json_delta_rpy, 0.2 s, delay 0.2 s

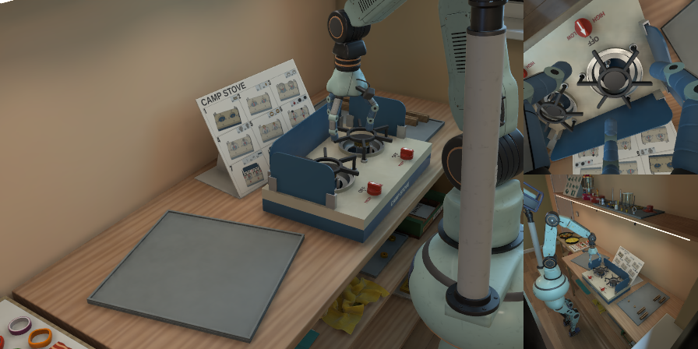R 355 -142 1081, 0 0 -100, 86 51 0, 96, tips 0 -56 147, 49 28 147, -49 28 147. Base. Camera -254 1073 1714, 51 -71 -49, -83 -56 -4

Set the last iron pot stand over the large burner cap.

{"done": true}
